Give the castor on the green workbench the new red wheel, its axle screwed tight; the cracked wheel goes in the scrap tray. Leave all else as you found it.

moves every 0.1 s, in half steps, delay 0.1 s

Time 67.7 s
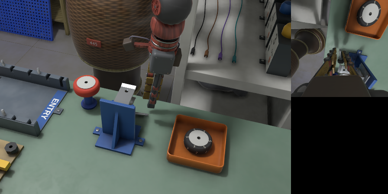C545 R509644394490599500504500400022e495490453

hold
hold
R496506501
R491516501
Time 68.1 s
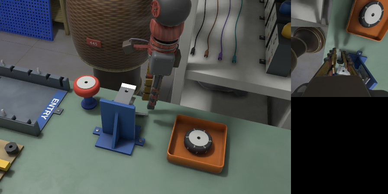C545 R508645394490599500505500400022e495491453

R486528500500502500500
R486532500
R488532501
R492526503
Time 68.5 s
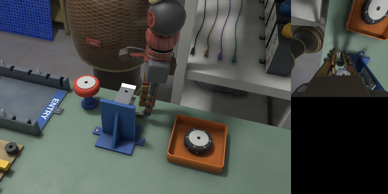C545 R506652394490599500504501400022e495495449

R497516502
R498508504497500499478
hold
R499500503500500500500
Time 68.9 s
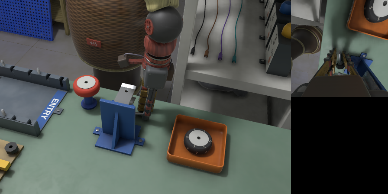C545 R505655394490599499504499400022e495497447

R498498501
hold
hold
hold
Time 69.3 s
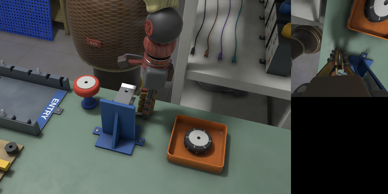C545 R505655393490599500505500400007e495498447

hold
hold
hold
hold
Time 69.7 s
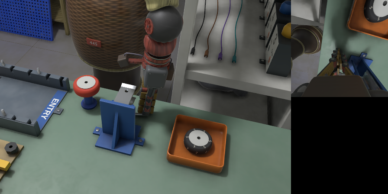C545 R505655394490599499504500400000e495497447

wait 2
R498500501500500500519
R498496501
R498494501
hold
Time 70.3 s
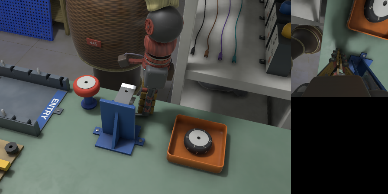C545 R505654393489599500504500400004e495497447

hold
hold
hold
hold
hold
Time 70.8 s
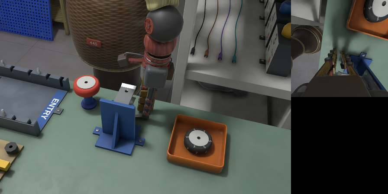C545 R505654393489599499504500400019e495497448

hold
R499500503
R499502503
R498506504
R498510504
R499496503
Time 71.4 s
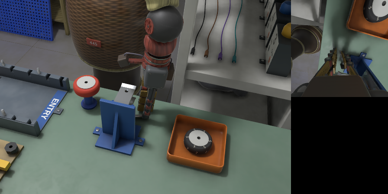C545 R505654393489599499504500400019e495497447

R499494506
hold
hold
hold
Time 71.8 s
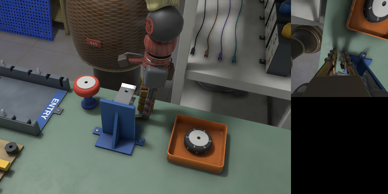C545 R505654393489599499505500400019e495497448

hold
R499494503
R499490503500498500509
R500490500500490500500
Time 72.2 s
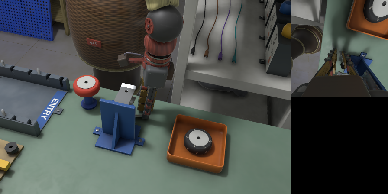C545 R505654394489599500504500400019e495497448

R501492497500484500500
R501496497500488500500
hold
hold
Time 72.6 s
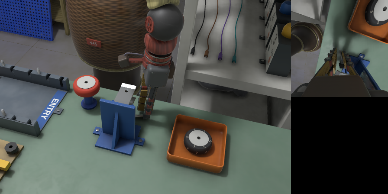C545 R506653393489599499512500401019e495496448

hold
hold
hold
hold
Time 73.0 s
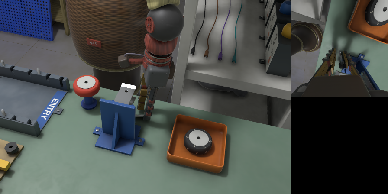C545 R506653393489599499513500401028e495496448

hold
R498500501
R498502501
R499504503
R499504503
R499506503
